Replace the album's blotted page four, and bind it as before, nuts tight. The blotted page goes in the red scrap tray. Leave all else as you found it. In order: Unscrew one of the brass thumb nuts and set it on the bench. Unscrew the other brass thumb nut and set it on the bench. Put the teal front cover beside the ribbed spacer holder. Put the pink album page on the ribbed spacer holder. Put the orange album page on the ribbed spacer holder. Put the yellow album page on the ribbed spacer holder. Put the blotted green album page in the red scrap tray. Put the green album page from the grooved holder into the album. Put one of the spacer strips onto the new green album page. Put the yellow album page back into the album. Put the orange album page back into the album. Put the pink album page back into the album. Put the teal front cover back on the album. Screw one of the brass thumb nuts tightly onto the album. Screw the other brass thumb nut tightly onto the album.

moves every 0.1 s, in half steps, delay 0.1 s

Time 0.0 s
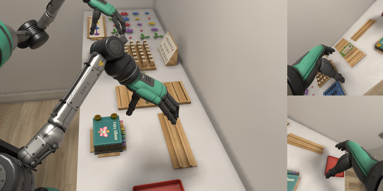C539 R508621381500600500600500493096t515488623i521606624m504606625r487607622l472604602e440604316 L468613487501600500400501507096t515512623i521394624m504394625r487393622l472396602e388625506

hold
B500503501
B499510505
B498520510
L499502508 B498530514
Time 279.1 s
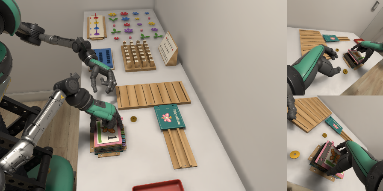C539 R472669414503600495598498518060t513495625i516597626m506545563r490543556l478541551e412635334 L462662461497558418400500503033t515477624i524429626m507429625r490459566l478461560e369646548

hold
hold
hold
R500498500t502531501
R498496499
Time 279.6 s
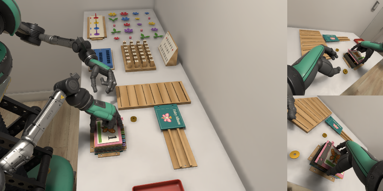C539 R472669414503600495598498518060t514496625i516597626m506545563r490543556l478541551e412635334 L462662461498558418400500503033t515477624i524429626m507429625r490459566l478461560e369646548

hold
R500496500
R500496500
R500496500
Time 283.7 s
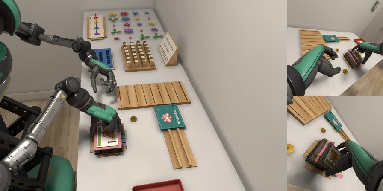C539 R472671410505598481598498517068t517491624i514602625m506544564r490542557l478541552e414636336 L462662461497558418400500503033t515477624i524429626m507429625r490459566l478461560e369646548

Rt499498499i501502499m500500506r500500504l500499503
Rm500500505r500500502l500500502
Rr500500502l500500502
hold
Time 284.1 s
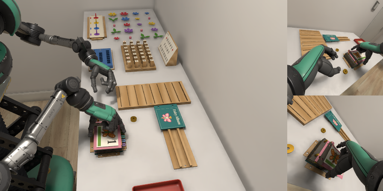C539 R472671410505598481598498517072t515488623i515606623m506543573r490541562l478539556e414636336 L462662461497558418400500503033t515477624i524429626m507429625r490459566l478461560e369646548

Rr500500502
Rr500500502l501500502
hold
hold
Rr500499501
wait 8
R499484502
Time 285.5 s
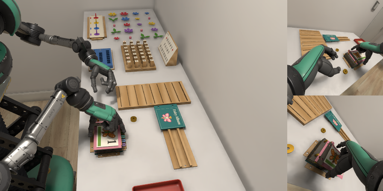C539 R472671410505598481598498517072t515488623i515606623m506543574r490540566l479539559e414636336 L462662461497558418400500503033t515477624i524429626m507429625r490459566l478461560e369646548

R499472504502500501500
R497472514509500503500e510492501
R494478528520500505500
R492484533524502504500
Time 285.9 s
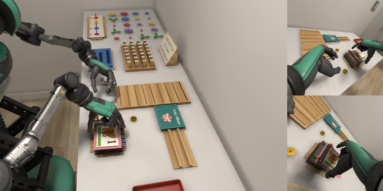C539 R471666414503599488599499517072t515488623i515606623m506543574r490540566l479539559e415635337 L462663461497558418400500503033t515477624i524429626m507429625r490459566l478461560e369646548

R492490533524502504500
R495496521516502503500
R497498508
hold
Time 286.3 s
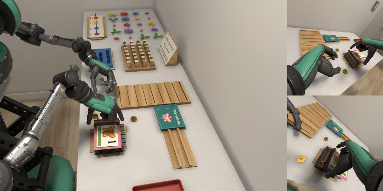C539 R470664419501600500599499516072t515488623i515606623m506543574r490540566l479539559e415636337 L462662461498558418400500503033t515477624i524429626m507429625r490459566l478461560e369646548

hold
hold
hold
R500500500
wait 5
R500508511500502500500
R499518521500506500500
R498522518500506500500
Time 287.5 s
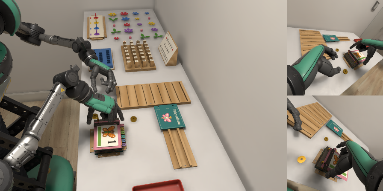C539 R470666420501600500599499514072t515488623i515606623m506543574r490540566l479539559e416638340 L462662461498558418400500503033t515477624i524429626m507429625r490459566l478461560e369646548

R499518508
R499510502
R500504500
hold
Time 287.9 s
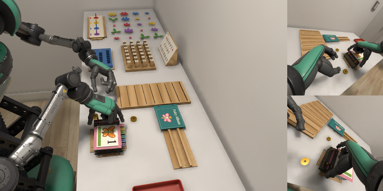C539 R470669422501600500599499512072t515488623i515606623m506543574r490540566l479539559e416639341 L462662461497558418400500503033t515477624i524429626m507429625r490459566l478461560e369646548

hold
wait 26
Rt500505502i500495502
Rt500503501i500497501
R500498500i500498501
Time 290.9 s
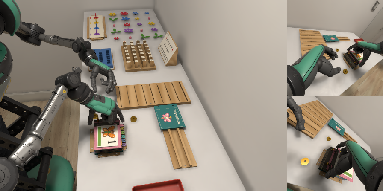C539 R470669422501600500599499512069t515490624i515604624m506543574r490540566l479539559e416639341 L462662461497558418400500503033t515477624i524429626m507429625r490459566l478461560e369646548

hold
hold
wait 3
Rt500502501i500497501
R500498500
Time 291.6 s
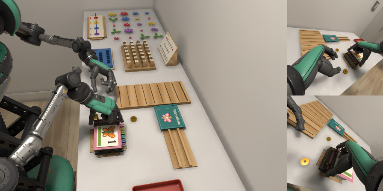C539 R470669422501600500599499512067t515491624i515602625m506543574r490540566l479539559e416639341 L462662461497558418400500503033t515477624i524429626m507429625r490459566l478461560e369646548

Rt500503501i500497501
Rt500504501i500497501
R498498499t499500500i500501500
Rt499500500i499500500
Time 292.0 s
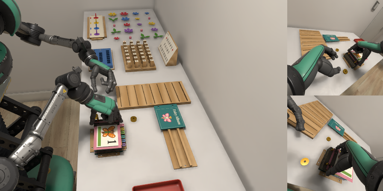C539 R470669422501600500599499512062t515494625i515599626m506543574r490540566l479539559e416639341 L462662461497558418400500503033t515477624i524429626m507429625r490459566l478461560e369646548

Rt500504501i500496501m500500498r500500498l500500498
Ri500496501m500500497r500500497l500500497
Rm500500497
R501500503m500500497r500500497l501501497
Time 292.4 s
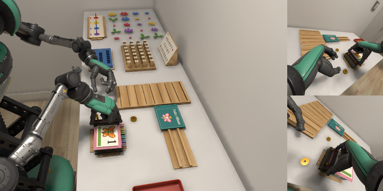C539 R470668422501600500599499512061t515495625i515598626m506543571r490540563l479539557e416639341 L462662461497558418400500503033t515477624i524429626m507429625r490459566l478461560e369646548

R501500504m500500497r500500497
R500500506m500500497
R500500506m500500497r500501498l500501498
R500500506m500501498
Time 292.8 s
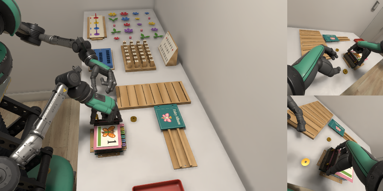C539 R470668423501600500599499512061t515495625i515598626m506543568r490540561l479540555e416639342 L462662461497558418400500503033t515477624i524429626m507429625r490459566l478461560e369646548

R500500506r500501498
R501500504r500501499
hold
hold
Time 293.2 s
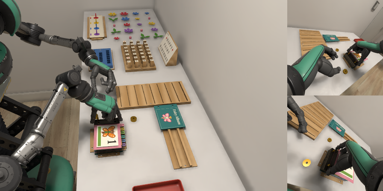C539 R470668424501600500599499512061t515495625i515598626m506544566r490542559l479541553e417640343 L462662461497558418400500503033t515477624i524429626m507429625r490459566l478461560e369646548

hold
R501500503
hold
R500500500t500502500
Rt500501500i500499500
Rt500499500i500501500
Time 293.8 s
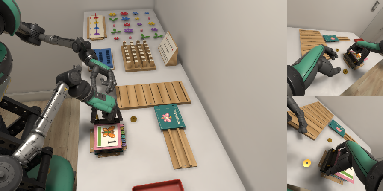C539 R470668425501600500599499512061t515495625i515598626m506544566r490542559l479541553e417640343 L462662461497558418400500503033t515477624i524429626m507429625r490459566l478461560e369646548

R500502500t500499500i500501500
Rt500498500i500502500
Rt500498499i500502499
R498500499i500502499
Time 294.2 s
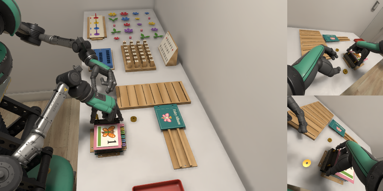C539 R470669425501600500599499512064t515493625i515600625m506544566r490542559l479541553e417640343 L462662461497558418400500503033t515477624i524429626m507429625r490459566l478461560e369646548

Rt500497499i500503499m500500503r500500502l500500502
R500500500t500496499i500504499m500499505r500499504
Rm500500505r500499505
Rm500500504r500499504l500500502
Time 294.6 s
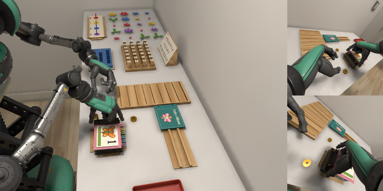C539 R470669424501600500599499512069t515490623i515604624m506544570r490541562l478541555e417640343 L462662461497558418400500503033t515477624i524429626m507429625r490459566l478461560e369646548

Rt500499500i500501500m500500503
Rt500499500r500500502
Rl500500502
hold
Rl501498502
hold
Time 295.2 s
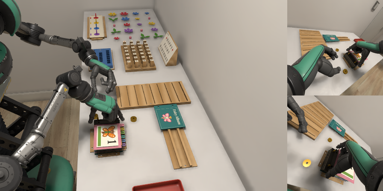C539 R470669425501600500599499512071t515488623i515604624m506544574r490540566l479539559e417640343 L462662461497558418400500503033t515477624i524429626m507429625r490459566l478461560e369646548

Rl500499501
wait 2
R499502497
R499504496
R500506494
R500506494
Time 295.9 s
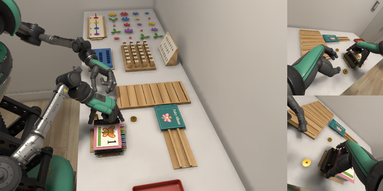C539 R470670424501600500599499512071t515488623i515604624m506544574r490540566l478539559e416640342 L462662461497558418400500503033t515477624i524429626m507429625r490459566l478461560e369646548

R501504496
hold
hold
R496500501t500501500i500501500
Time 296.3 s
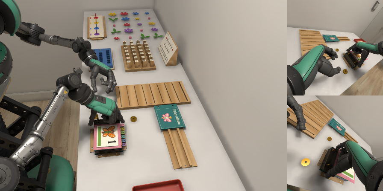C539 R471670423501600500599499512071t515488623i515604624m506544574r490540566l478539559e416640342 L462662461497558418400500503033t515477624i524429626m507429625r490459566l478461560e369646548

R494500500502496501500t500502501i500498501
R494498498t500506502i500494502
R498496499500496500500t500505501i500498501
Rt500506501i500498500
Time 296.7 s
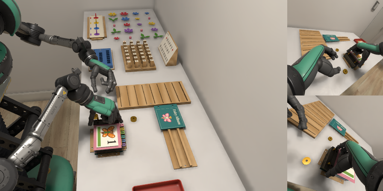C539 R470670423501600500599499515065t515492624i515600625m506544574r490540566l478539559e415640341 L462662461498558418400500503033t515477624i524429626m507429625r490459566l478461560e369646548

R500498500500498500500t500513502i500490502m500500499r500500498l501500499
R500498500500498500500t500523502i500478503m500500497r500500497l501500497
Rt501532502i501472503
Rt501533502i501474502m500500497r500500497l501500497
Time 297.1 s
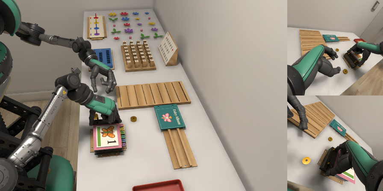C539 R470670423501600500599499516061t515494624i515596626m506544571r491540564l479539557e415639341 L462662461498558418400500503033t515477624i524429626m507429625r490459566l478461560e369646548

Rt501534501m500500497r500500497l501500498
R498502499m500500497l500500498
Rt501533502m500500497r499500497l500500498
hold
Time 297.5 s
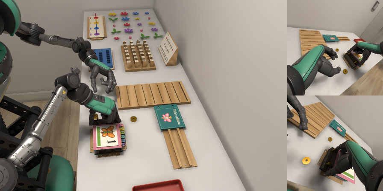C539 R470669423501600500599499516061t515494624i515595627m506544568r490540560l479539555e415639340 L462662461498558418400500503033t515477624i524429626m507429625r490459566l478461560e369646548

Rm500500497r500501497l500501498
hold
hold
Rt501534501m500501498r500501498l500501499
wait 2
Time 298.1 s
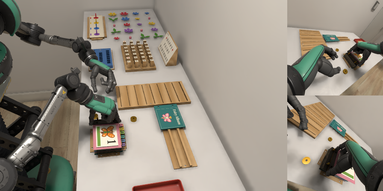C539 R470669423501600500599499516061t515494624i515595627m506545564r490542557l478541552e415639340 L462662461498558418400500503033t515477624i524429626m507429625r490459566l478461560e369646548

Rm500501499r499501499l500501499
hold
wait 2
R500498500
R500494500
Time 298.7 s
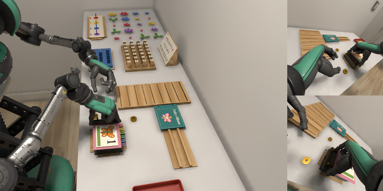C539 R470669423501600500599499516061t515494624i515595627m506546563r490542556l478542551e415639340 L462662461498558418400500503033t515477624i524429626m507429625r490459566l478461560e369646548

R500492500
R499498497i501481500r500501500
R501502498t501529495i501480495
Rt502529492i502478491
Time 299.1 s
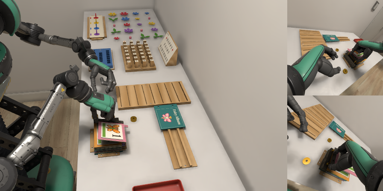C539 R469667424502600501599498517026t515518626i516572629m506545563r490543556l478542551e416639341 L462662461498558418400500503033t515477624i524429626m507429625r490459566l478461560e369646548

Rt501527494i501479492
Rt501524495i501479494
Rt502518497i500487498
Rt502515497i500489498
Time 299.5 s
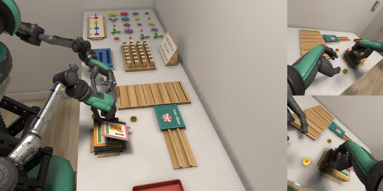C539 R470666424503600501599497517015t513526625i516566626m506545563r490543556l478542551e416639341 L462662461498558418400500503033t515477624i524429626m507429625r490459566l478461560e369646548

Rt502513497i500491498m500499502r500499501l501499501
Rt502512498m500499503r500499503l501499502
R502512494i500493499m500499504r500499504l501499503
Rt502512498m500499504r500499504l500499503
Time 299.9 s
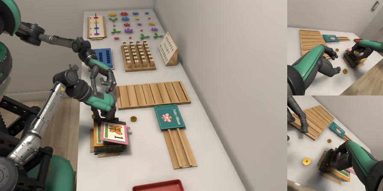C539 R470666424503600501599497517015t513525626i515566626m506544566r490542559l479541553e416639341 L462662461498558418400500503033t515477624i524429626m507429625r490459566l478461560e369646548

Rt502512498m500499504r500499503l500499503
Rt500469501i499527502m500500507r500499505l500499505
Rt500490500i499508500r500499505
Rt500490499i499513499r500499503l501499503
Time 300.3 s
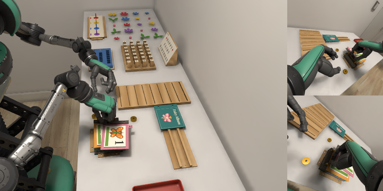C539 R470667423501600500599499516026t514518626i515573627m507544573r490540564l478539558e416639341 L462662461498558418400500503033t515477624i524429626m507429625r490459566l478461560e369646548

Rt500498498i500509497m500500502r500500502
Rt500488500i500517498
Rt500483500i501524498
Rt500482500i501525498
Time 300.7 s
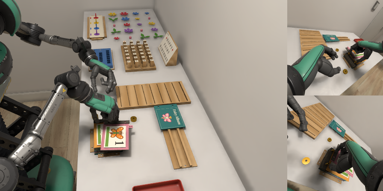C539 R470668423501600500599499516035t515514625i515584624m506544574r490540566l479539559e416639341 L462662461497558418400500503033t515477624i524429626m507429625r490459566l478461560e369646548

Rt500485500i500512501
Ri500501502
hold
R500496500i500496501
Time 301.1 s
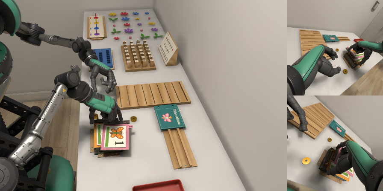C539 R470668423501600500599499516060t515496625i515599625m506544575r490540566l479539559e416639341 L462662461497558418400500503033t515477624i524429626m507429625r490459566l478461560e369646548

R500480500
R503466499500494500500
R516470491500472500500e502470475
R531484484500450500500
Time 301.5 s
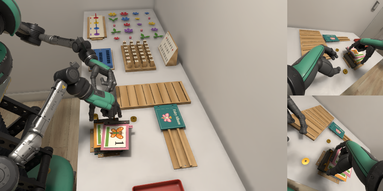C539 R471663423501600500597499525060t515496625i515598626m506544575r490540566l479539559e417636339 L462662461498558418400500503033t515477624i524429626m507429625r490459566l478461560e369646548

R539494480500440500500
R539498480500436500500
R539500480502436501500
R541500481502436501500
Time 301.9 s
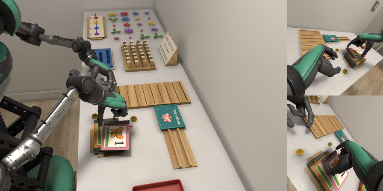C539 R479662419500600500576500565060t515496625i515598626m506544575r490540566l479539559e416629333 L462662461498558418400500503033t515477624i524429626m507429625r490459566l478461560e369646548

R541500481502436501500
R540500482501436498500
R538500482501436498500
R538502482500434500500
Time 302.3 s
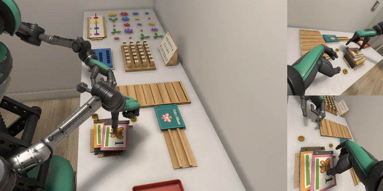C539 R488662414500600500537500593060t515496625i515598626m506544575r490540566l479539559e420628336 L462662461498558418400500503033t515477624i524429626m507429625r490459566l478461560e369646548

R538504482500434500500
R535508485500440500500
R523524489500462500500
R508534494500482500500
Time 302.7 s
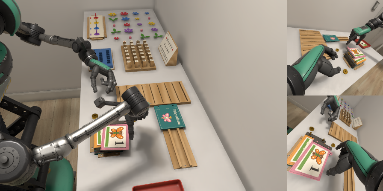C539 R495664411499600500498500600060t515496625i515598626m506544575r490540566l479539559e428628346 L463663461498558418400500503033t515477624i524429626m507429625r490459566l478461560e369646548

R501524496
hold
R500500500
hold
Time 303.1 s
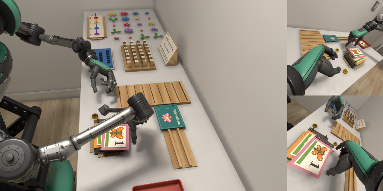C539 R495667411499600500495500600060t515496625i515598626m506544575r490540566l479539559e428629347 L462662461498558418400500503033t515477624i524429626m507429625r490459566l478461560e369646548

R500502500
R497510503
R495518507501502498500
R494514504
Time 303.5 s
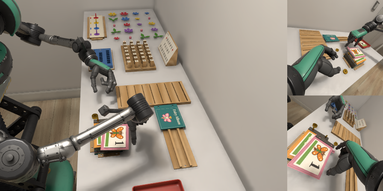C539 R495669412500600500495500600060t515496625i515598626m506544575r490540566l479539559e428629347 L462662461497558418400500503033t515477624i524429626m507429625r490459566l478461560e369646548

R492504499
R492500497
R495500496
R496498494
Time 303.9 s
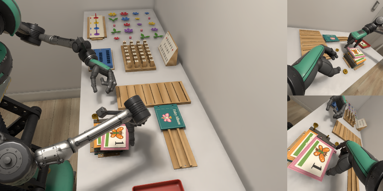C539 R494670411500600500496500600060t515496625i515598626m506544575r490540566l479539559e427630346 L462662461497558418400500503033t515477624i524429626m507429625r490459566l478461560e369646548

R495498496
R495500496
R495500496
hold
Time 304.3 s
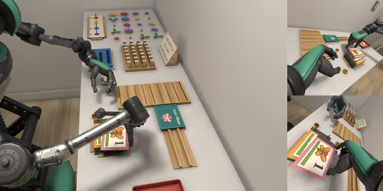C539 R493670410500600500496500600060t515496625i515598626m506544575r490540566l479539559e426630344 L462662461497558418400500503033t515477624i524429626m507429625r490459566l478461560e369646548

Rt501501500i500498500
Rt501508501i500491501m500500498r500500498l500501499
Rt500499500i499500500m499500500r500499500l500501500
R497500501t500505501i500496501m500500499r500500499
R493498502500498500500t500496499i500505499m500500501r500500501l500500501
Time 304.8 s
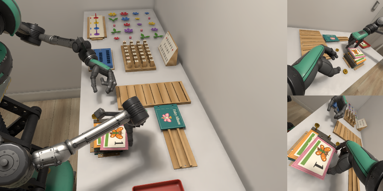C539 R493670410500600500496500600053t515500625i515592626m506544574r490540565l479539559e426630344 L462663461497558418400500503033t515477624i524429626m507429625r490459566l478461560e369646548

R490498503500496500500
R489500502500494500500
R489500502499494502500
R489500502499496502500
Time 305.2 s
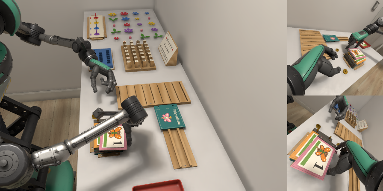C539 R490670411500600500493500600059t515496624i515597625m506544574r490540566l479539560e425630344 L462662461497558418400500503033t515477624i524429626m507429625r490459566l478461560e369646548

R488500504500496500500
R489500502500494500500
R489498502500494500500
R490498505500496500500
